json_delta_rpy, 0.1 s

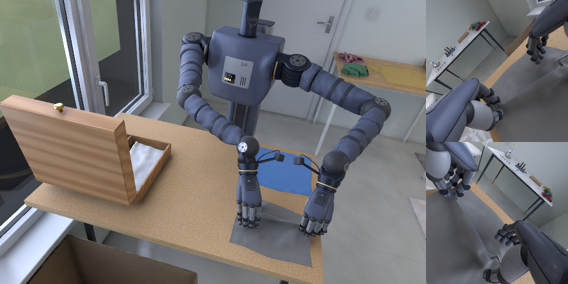R 582 254 846, -1 8 -100, 91 42 2, 62, tips 15 8 125, 21 85 125, 4 85 125, -12 85 122, -27 88 109. L 565 419 861, 2 0 -100, -100 8 -2, 0, tips 16 -42 122, 20 -56 125, 4 -57 124, -12 -53 122, -28 -55 109. Base. Camera 1233 323 1569, -77 -27 -58, -39 91 9

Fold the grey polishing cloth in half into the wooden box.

{"right": {"position": {"x": 0.6, "y": 0.2, "z": -0.9}, "rotation": {"roll": -0.1, "pitch": -0.1, "yaw": 0.2}}}
